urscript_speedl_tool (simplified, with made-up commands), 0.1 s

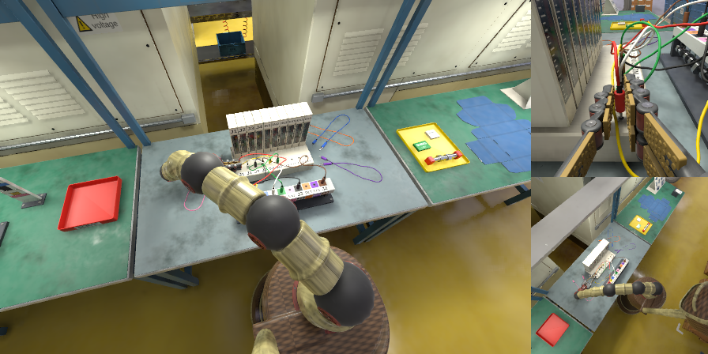R -127 816 558, 95 18 26, 27 -1 -96, 12. Base. Camera 921, 0 86 52, 100 -1 0

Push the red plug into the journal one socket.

speedl(in_tool([0.000, -0.024, 0.000, 0.00, 0.00, 0.00]), a=5)
rq_move(241)
set_base([0.000, 0.000, 0.00])
